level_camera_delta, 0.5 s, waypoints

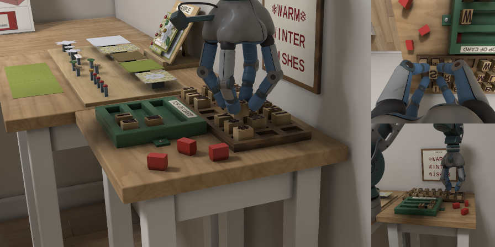R 76 267 884, 0 100 0, 43 0 90, 30, tips 0 -24 158, 25 0 158, 0 25 158, -24 0 158. Base. Camera 337, -1 33 94, 100 4 0

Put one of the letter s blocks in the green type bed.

R337500565500500501499t500501499i497500499m500500500r500500500 B500500500
